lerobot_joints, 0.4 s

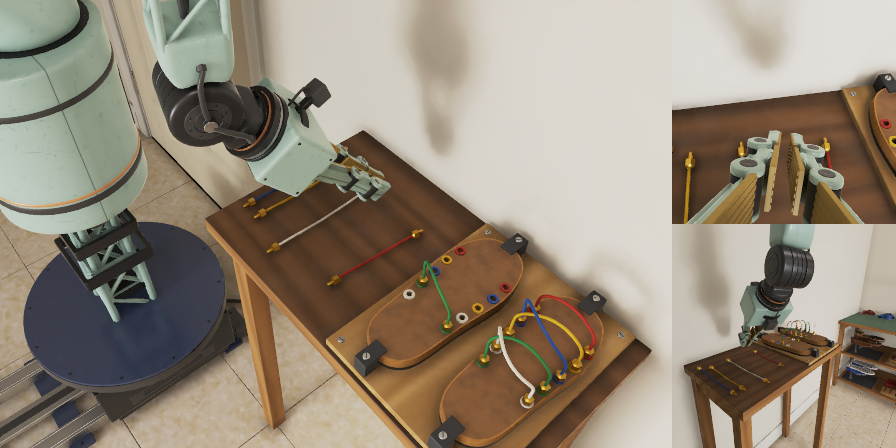R joints 86 46 139 -68 -45 -2, 295 -548 87, 67 -15 -73, -28 -96 -7, 9. Torso joints 156. Base. Camera -177 -1022 760, 42 50 -75, 76 -65 0
{"j1.pos": 85.5, "j2.pos": 45.7, "j3.pos": 139.5, "j4.pos": -67.9, "j5.pos": -45.1, "j6.pos": -1.5, "grip.pos": 5, "t1.pos": 156.2, "forward.pos": 0.0, "left.pos": 0.0, "turn_left.pos": 0.0}

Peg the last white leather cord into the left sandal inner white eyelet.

{"j1.pos": 91.3, "j2.pos": 53.1, "j3.pos": 137.4, "j4.pos": -81.1, "j5.pos": -57.9, "j6.pos": -10.9, "grip.pos": 6, "t1.pos": 156.2, "forward.pos": 0.1, "left.pos": -0.1, "turn_left.pos": 0.0}
